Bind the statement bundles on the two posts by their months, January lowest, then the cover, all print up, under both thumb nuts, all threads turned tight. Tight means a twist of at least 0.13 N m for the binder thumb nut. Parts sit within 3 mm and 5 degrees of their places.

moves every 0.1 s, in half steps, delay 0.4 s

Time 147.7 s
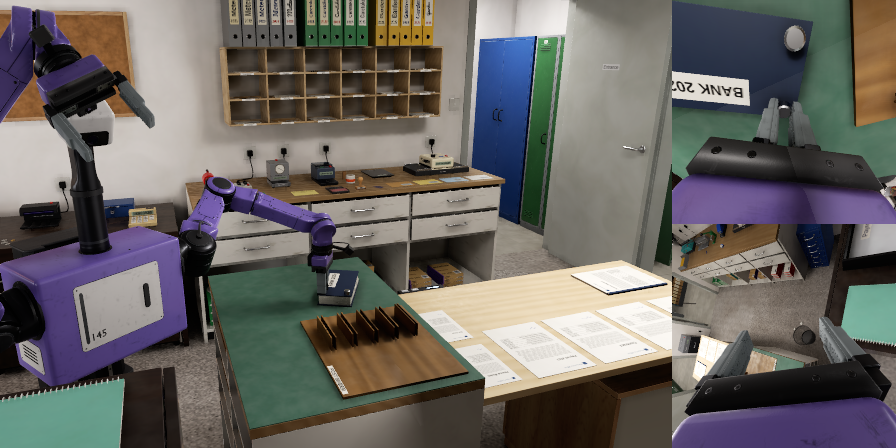C517 R422524450566567466430538440094e345555442 L489680658500600500458500409018e411595648

L500500500500646500500
L500500500500646500500e501494498
L498500499500646500500
L498500499500638500500
L498500499500596500500
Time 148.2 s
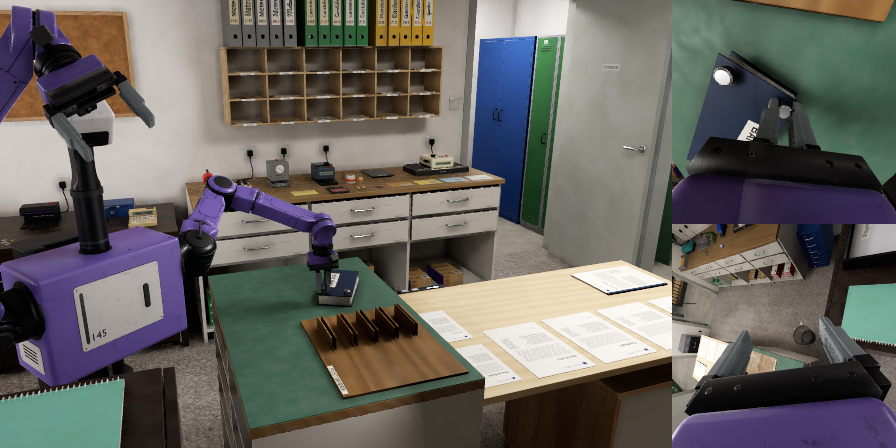C517 R422524450566567466430538440094e345555442 L489680658500600500400500498018e412594647

L498500499500548500500
hold
hold
hold
L498500499500450500512e501496498
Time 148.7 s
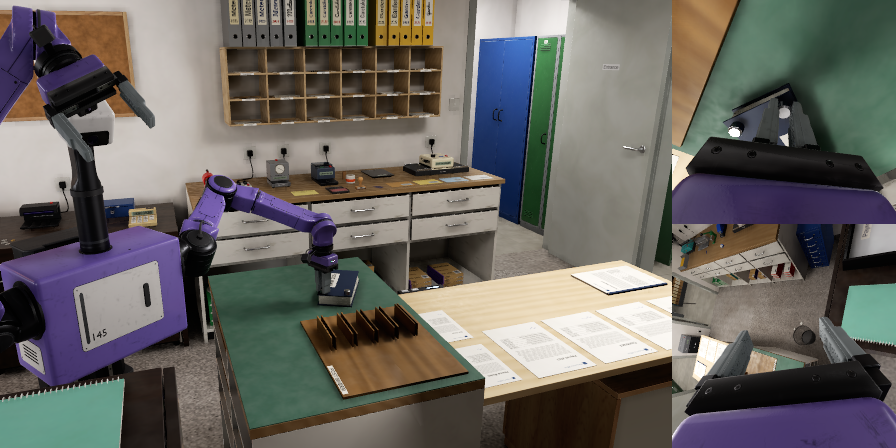C517 R422524450566567466430538440094e345555442 L489680658500600500434500575018e412593647

L498500499500400500500
L500498500500362500500
L500498500500356500500e497502500
L500500500500354500500
L500500500500354500500e498496499
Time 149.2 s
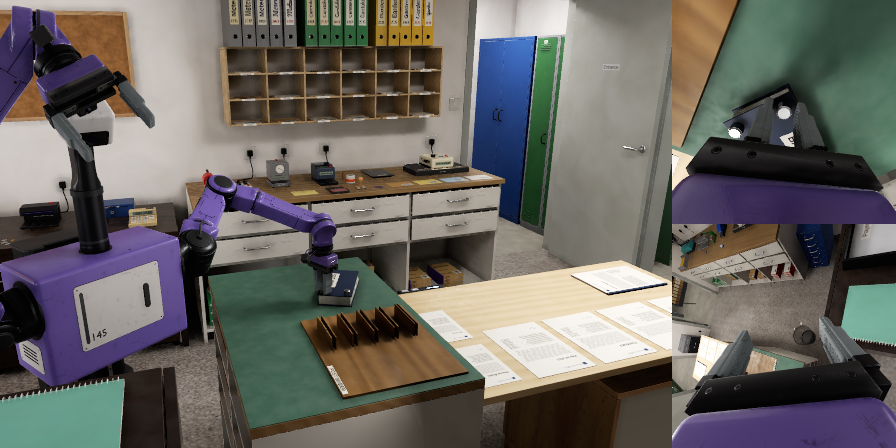C517 R422524450566567466430538440094e345555442 L489680658500600500418500557031e412593647

L500500500501354498500
L500498500501356498500
L500500500500356500500
L500500500500354500500e499504502
L500500500500354500500
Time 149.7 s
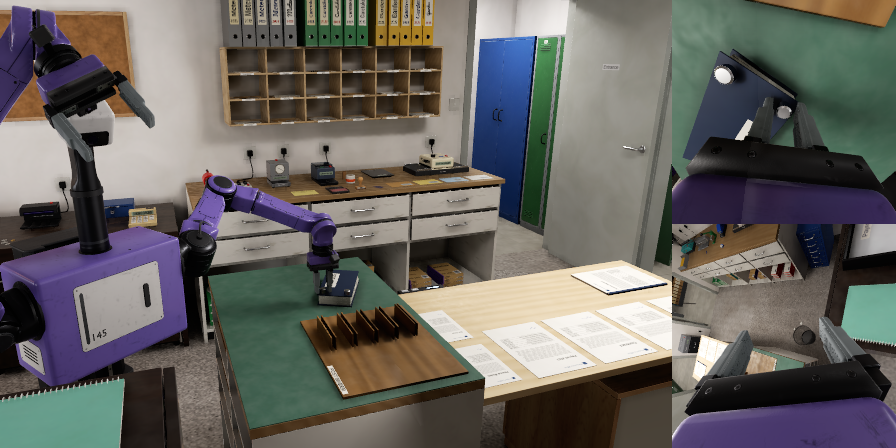C517 R422524450566567466430538440094e345555442 L489680658500600500408500462031e412594647

L500500500500354500500
L500498500500354500500e497504500
L500500500500354500500
L500500500500354500500
L500500500500354500500e496504502
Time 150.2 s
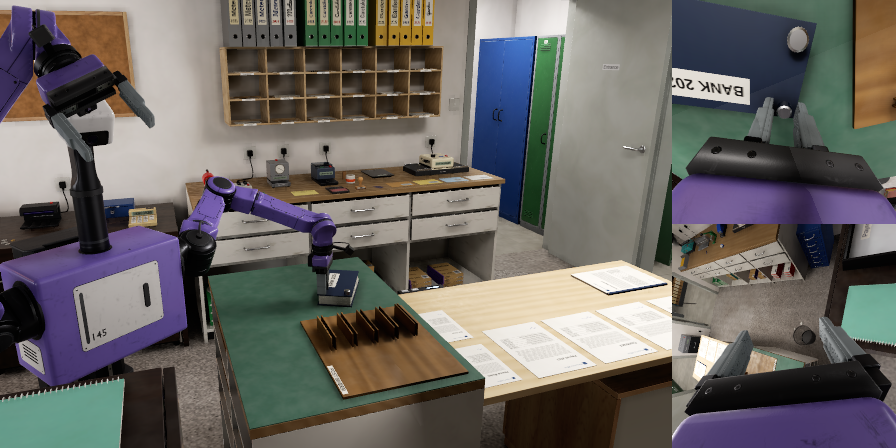C517 R422524450566567466430538440094e345555442 L489680658500600500504500400031e411595648

L500500500500354500500
L500498500500354500500
L500500497500356500500e497504500
L500500500500356500500
L500500500500354500500
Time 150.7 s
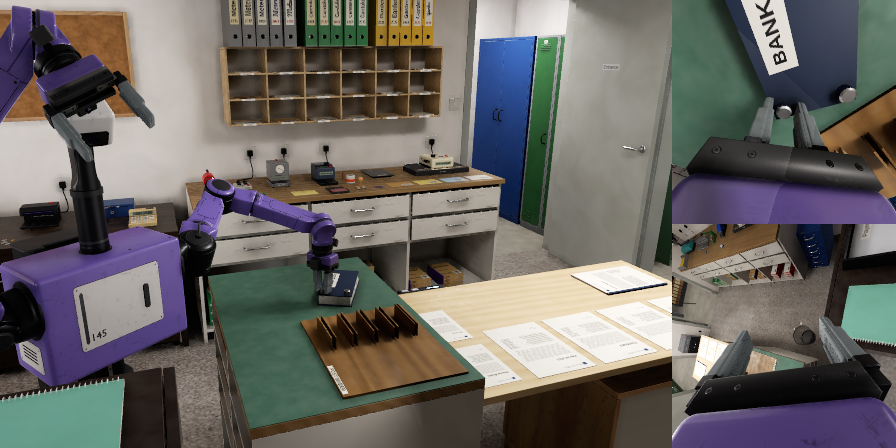C517 R422524450566567466430538440094e345555442 L489680658500600500592500460031e410596648

L500498500500354500500
L500500500499354502500e498512503
L498500499499372502479
L500500500500454500500
L500500500500548500500e501492498
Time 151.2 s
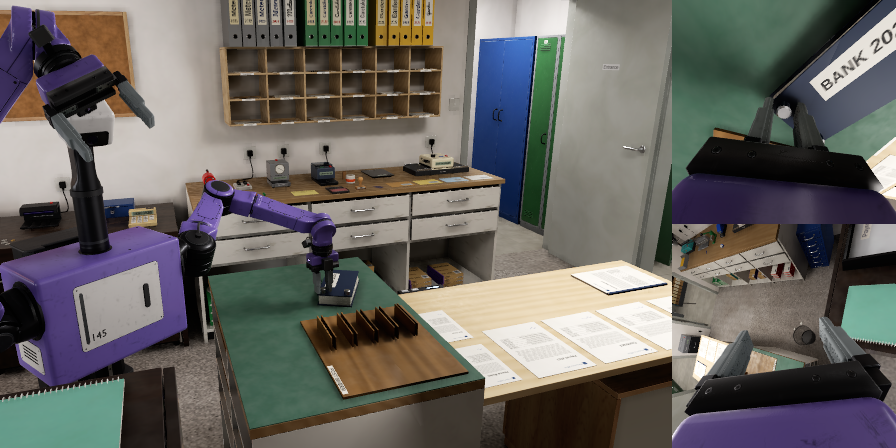C517 R422524449566567466430538440094e345555442 L489680658501600500583499555031e410598648

L500500500500618500500
L500500500500642500500
L500500500500646500500e505488496
L500500500500646500500
L500500500500646500500
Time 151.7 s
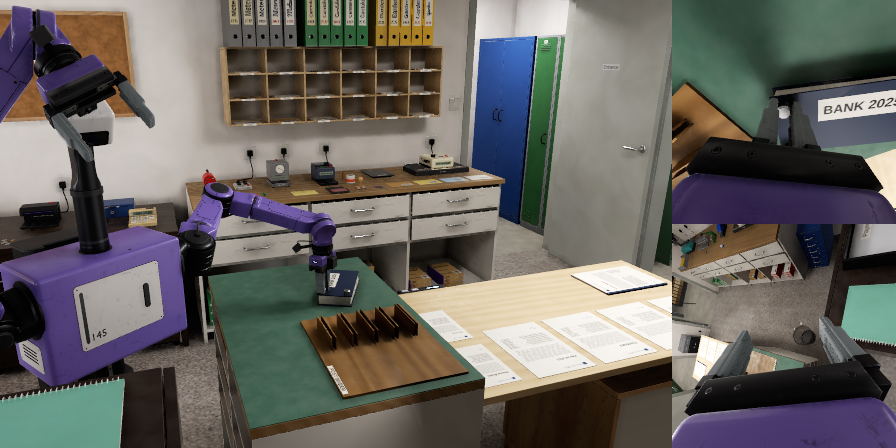C517 R422524450566567466430538440094e345555442 L489680658500600500564500577019e409598649

L500500500500646500500e501494498
L500500500501646498500
L500500500501644498500e502488497
L500500500500644500500
L500500500500646500500
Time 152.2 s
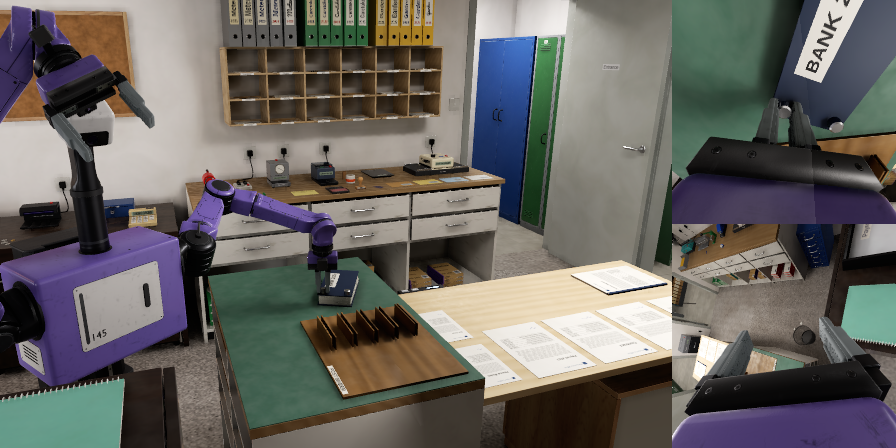C517 R422524450566567466430538440094e345555442 L489680658500600500597500477019e410597648

L498500499500646500500e501494498
L498500499500646500500
L500500500500646500500
L500500500500646500500e504494498
L500500500500646500500
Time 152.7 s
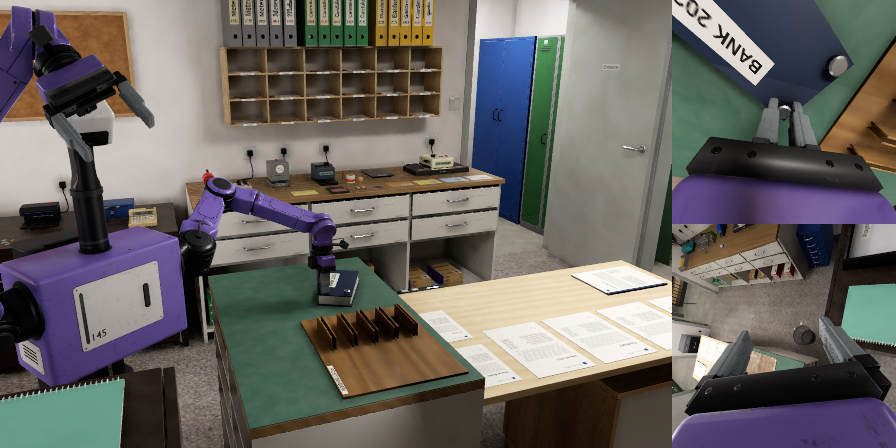C517 R422524450566567466430538440094e345555442 L489680658500600500523500403019e411595648

L500500500500646500500
L500500500500646500500e501496498
L500502500500646500500
L500502500500646500500e502492497
L500502500500646500500
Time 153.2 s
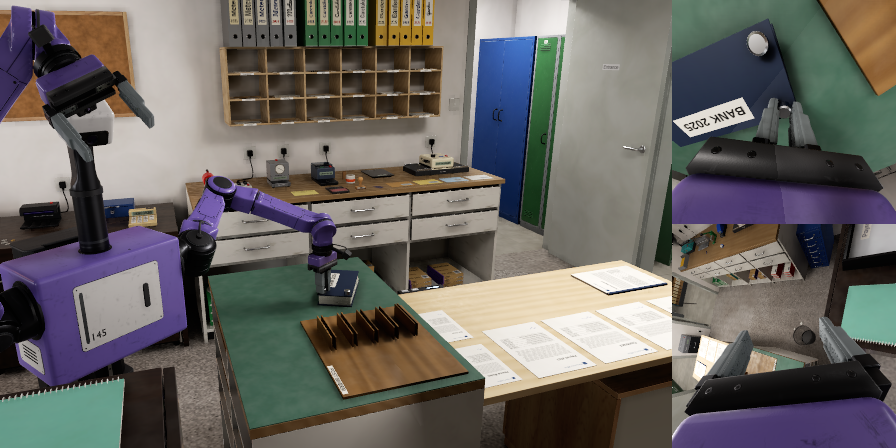C517 R422524449566567466430538440094e345555442 L489680658500600500423500437019e411594647

L500502500500646500500
L500502500500636500500e501496498
L500502500500596500500
hold
L500502500500514500500
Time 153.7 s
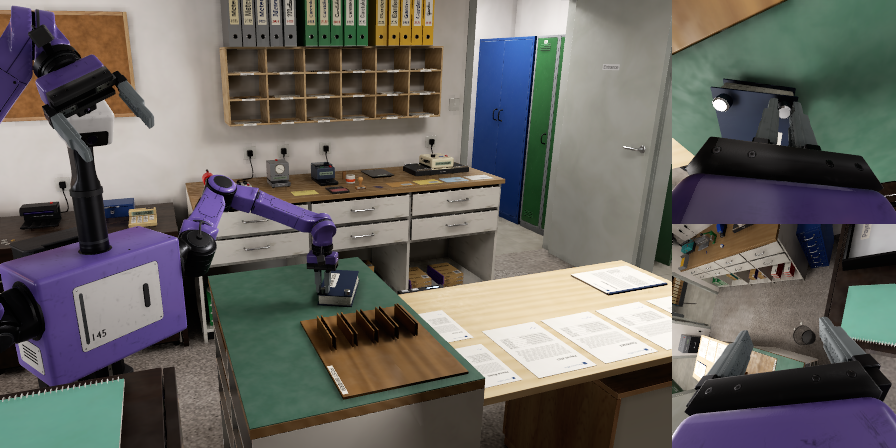C517 R422524449566567466430538440094e345555442 L489680658500600500409500542019e412593647

hold
hold
L500500500500450500511
L500500500500400500500
L500500500500362500500e497502500
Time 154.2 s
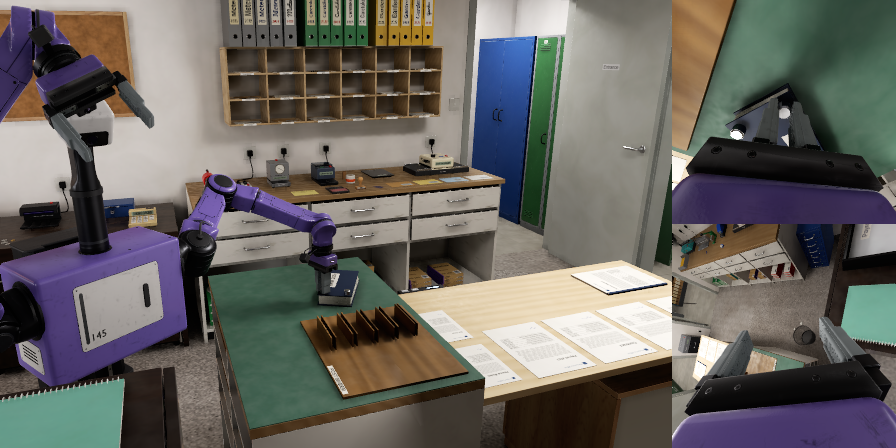C517 R422524449566567466430538440094e345555442 L489680658500600500435500576019e412593647

L500500500500356500500
L500500500500354500500
L500500500500354500500e497500500
L498500499500354500500
L498500499500354500500
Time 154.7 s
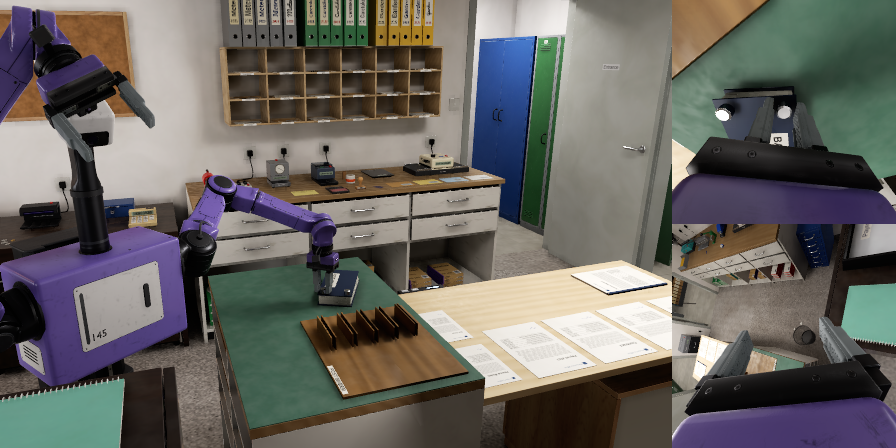C517 R422524450566567466430538440094e345555442 L489680658500600500404500528030e412594647

L500500500500354500500e496504502
L500500500500354500500
L500500500500356500500
L500500500500356500500e497504500
L500498500500354500500
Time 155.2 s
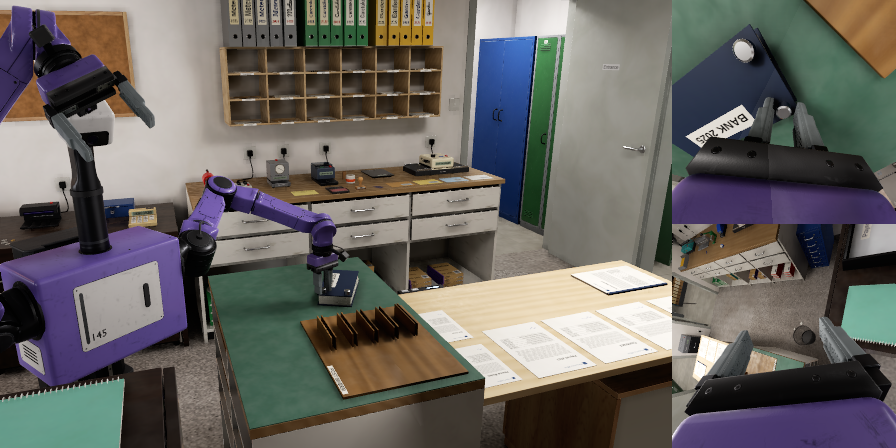C517 R422524450566567466430538440094e345555442 L489680658500600500442500419030e411594648

L500498500500354500500
L501498498500354500500e499504502
L500500500500354500500
L500500500502354501500
L500500500500354500500e499506502
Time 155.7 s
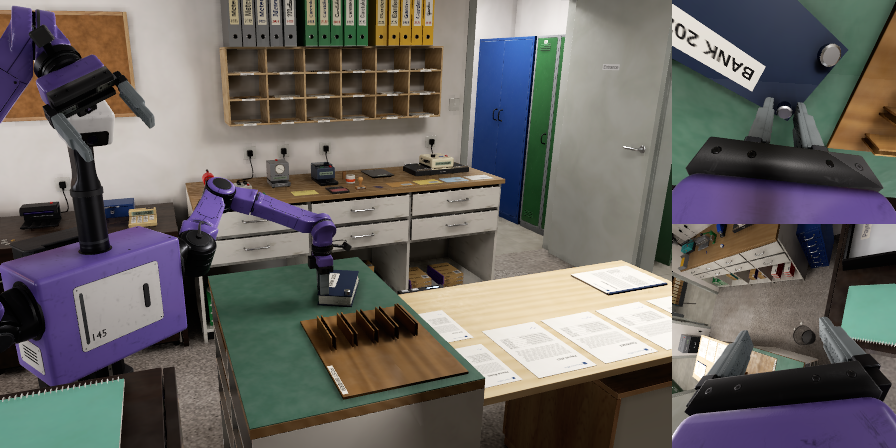C517 R422524450566567466430538440094e345555442 L489680658500600500537500407030e411595648

L498500499500356500500
L500500500500356500500
L500500500500354500500e499506502
L500500500500354500500
L500500500499354502500
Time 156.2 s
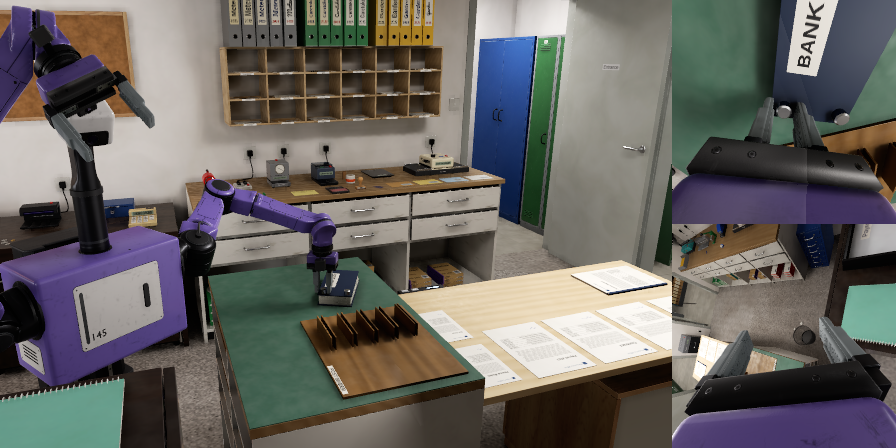C517 R422524450566567466430538440094e345555442 L489680658500600500600500492030e410597648

L498500499499370502479
L500500500500452500500
L500500500500548500500e501492498
L500500500500620500500
L500500500500642500500
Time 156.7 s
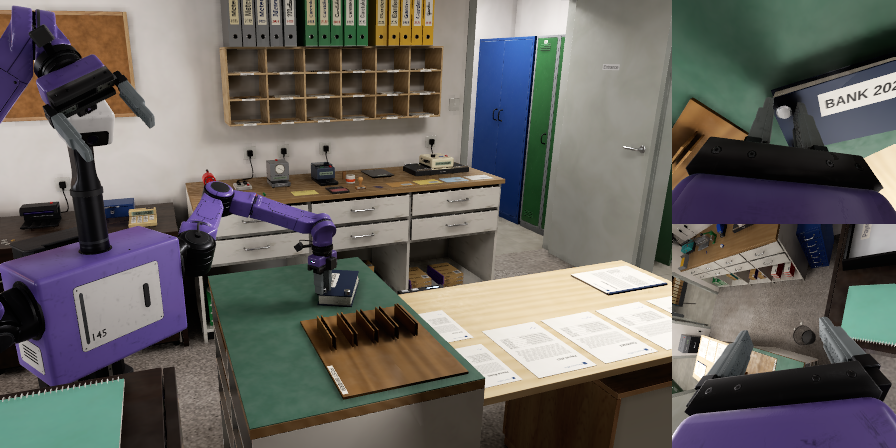C517 R422524450566567466430538440094e345555442 L489680658500600500543500590021e409599649

L500500500500646500500e502490497
L500500500500646500500
L500500500500646500500
L500500500500646500500e502490497
L500500500500646500500
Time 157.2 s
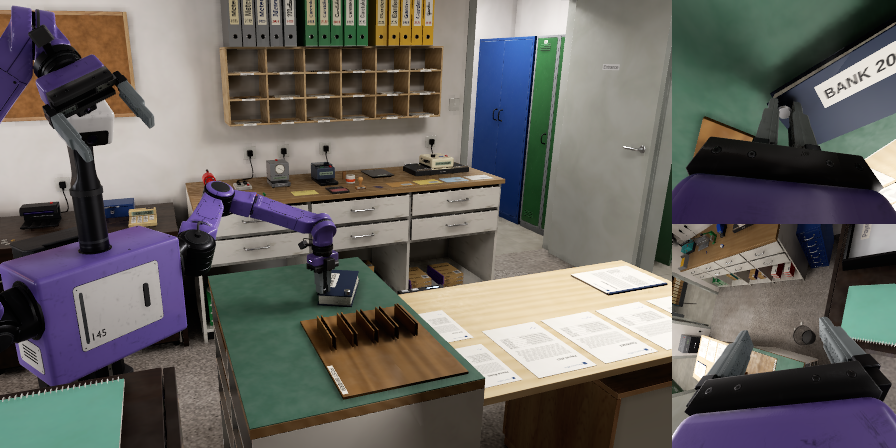C517 R422524449566567466430538440094e345555442 L489680658500600500585500552019e410598649

L500500500500646500500
L500500500500646500500e504492498
L500500500500646500500
L500500500500646500500
L500500500500646500500e501494498
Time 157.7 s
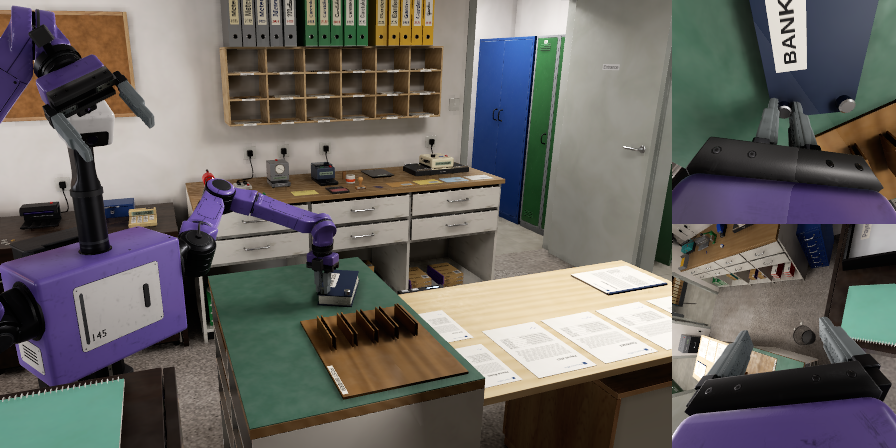C517 R422524449566567466430538440094e345555442 L489680658500600500578500437019e411596648

L500500500500646500500
L500502500500644500500e502490497
L500502500500644500500
L500502500500646500500
L500502500500646500500e501496498
